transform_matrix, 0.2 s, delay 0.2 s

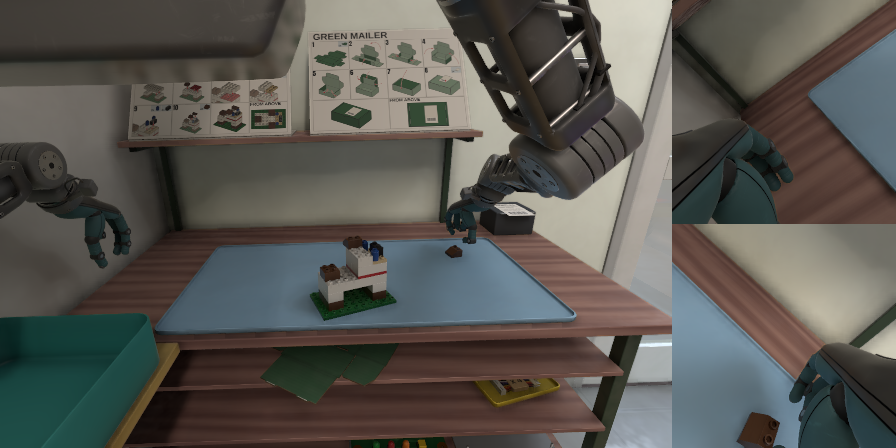R 550 -536 49, 1 0 -100, 98 18 1, 28, tips 16 17 107, 16 77 108, 6 43 74, -10 40 66. L 386 246 127, 0 0 -100, -100 5 0, 43, tips 15 -18 124, 24 -76 125, 7 -76 125, -10 -40 66. Base. Camera -257 -168 399, 94 -5 -34, -7 -100 -3
right matrix: -0.177 0.984 0.005 0.550 0.984 0.177 0.003 -0.536 0.002 0.006 -1.000 0.049; gripper: 0.028; thumb: 0.016 0.017 0.107; index: 0.016 0.077 0.108; middle: 0.006 0.043 0.074; ring: -0.010 0.040 0.066
left matrix: -0.049 -0.999 -0.003 0.386 -0.999 0.049 -0.001 0.246 0.001 0.003 -1.000 0.127; gripper: 0.043; thumb: 0.015 -0.018 0.124; index: 0.024 -0.076 0.125; middle: 0.007 -0.076 0.125; ring: -0.010 -0.040 0.066
base: 0.000 0.000 0.000

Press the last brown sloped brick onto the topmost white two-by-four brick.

right matrix: -0.177 0.984 0.005 0.550 0.984 0.177 0.003 -0.536 0.002 0.006 -1.000 0.023; ring: -0.010 0.041 0.065
left index: 0.023 -0.076 0.125
